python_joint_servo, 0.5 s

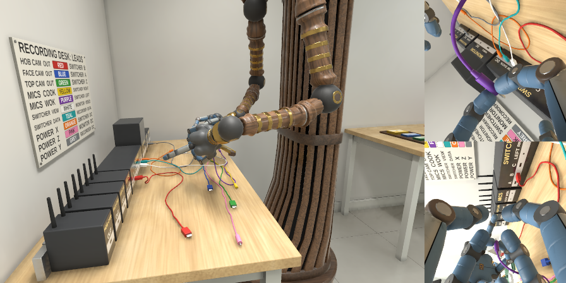R joints -67 -37 9 108 -101 -28 -21, 438 -2 176, 85 50 -16, -46 56 -69, 31, tips 0 -25 179, 25 0 179, 0 25 179, -25 0 179. L joints -15 -20 31 103 74 -79 -82, 478 179 153, 40 -81 -43, -29 34 -90, 5, tips 0 13 163, 116 0 177, 0 -12 163, -116 0 177. Torso joints 599. Base. Camera 535 1170 436, -14 -96 -25, -99 15 -3
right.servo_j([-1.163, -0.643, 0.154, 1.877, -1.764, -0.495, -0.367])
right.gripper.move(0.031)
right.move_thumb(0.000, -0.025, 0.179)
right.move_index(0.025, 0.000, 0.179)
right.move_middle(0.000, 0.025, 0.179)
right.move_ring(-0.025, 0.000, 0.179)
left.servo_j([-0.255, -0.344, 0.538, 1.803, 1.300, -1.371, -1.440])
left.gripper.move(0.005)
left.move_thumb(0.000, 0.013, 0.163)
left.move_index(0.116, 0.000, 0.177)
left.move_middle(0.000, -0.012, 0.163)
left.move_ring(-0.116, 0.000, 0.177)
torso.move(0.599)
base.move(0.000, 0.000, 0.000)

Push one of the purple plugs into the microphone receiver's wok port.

right.servo_j([-1.164, -0.644, 0.154, 1.876, -1.765, -0.496, -0.365])
right.move_middle(0.000, 0.025, 0.178)
left.servo_j([-0.303, -0.172, 0.520, 1.533, 1.484, -1.552, -1.631])
left.gripper.move(0.000)
left.move_thumb(0.000, 0.007, 0.158)
left.move_middle(0.000, -0.003, 0.156)
